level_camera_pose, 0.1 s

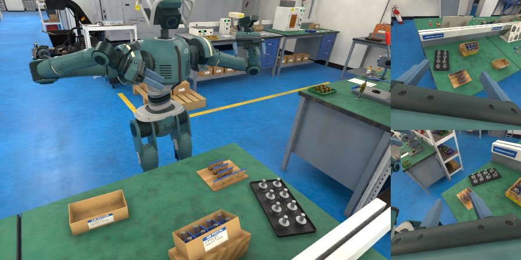R -114 302 843, 86 49 13, 11 7 -99, 60. L 249 239 1082, 0 48 -88, -100 4 2, 110. Base. Camera 726, 2 51 86, 100 -4 0
R472575461586549513511507401060 L562560521500548412400504502110 B500500500

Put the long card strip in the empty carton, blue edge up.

R480585460583553516515506401024
